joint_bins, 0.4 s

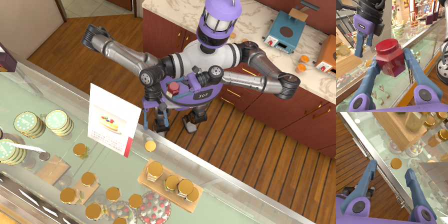R joints 30 129 11 129 -63 66 43, 364 -350 1331, 66 -5 -75, -6 -100 1, 71. L joints 115 2 -83 121 -153 35 -87, 231 -240 1333, 11 -99 -10, -99 -11 0, 55. Torso joints 300. Camera 663 -476 2248, -34 19 -92, 27 96 10

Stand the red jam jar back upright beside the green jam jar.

156 129 162 124 179 158 110 192 128 128 128 128 128 128 128 114 128
